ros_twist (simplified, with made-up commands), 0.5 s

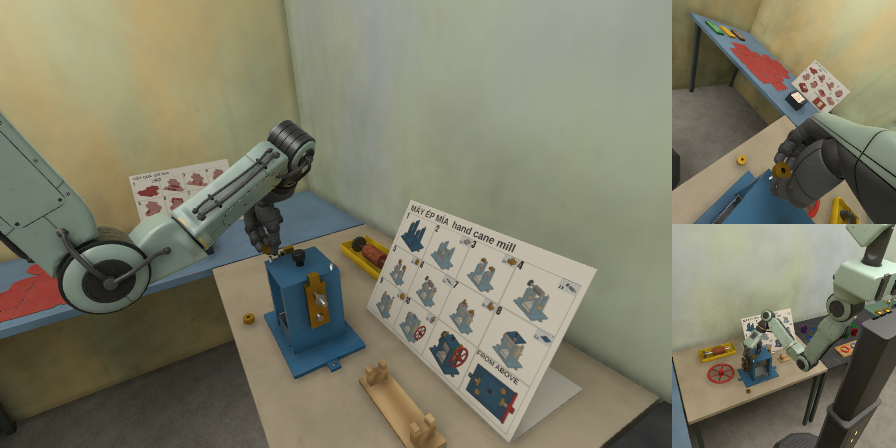R 483 177 226, 0 0 -100, -16 99 0, 20, tips 19 36 148, 31 75 150, 8 76 149, -13 52 68. Base. Camera 261 -510 553, 47 79 -38, 83 -54 -10

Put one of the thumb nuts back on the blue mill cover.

twist: {linear: {x: -0.001, y: -0.005, z: -0.016}, angular: {x: 0.03, y: 0.02, z: 0.01}}
gripper: {position: 0.006}
thumb: {thumb_x: 0.000, thumb_y: 0.000, thumb_z: 0.000}
index: {index_x: 0.000, index_y: 0.000, index_z: 0.000}
middle: {middle_x: 0.000, middle_y: 0.000, middle_z: 0.000}
ring: {ring_x: 0.000, ring_y: 0.000, ring_z: 0.000}
cmd_vel: {linear: {x: 0.000, y: 0.000}, angular: {z: 0.000}}
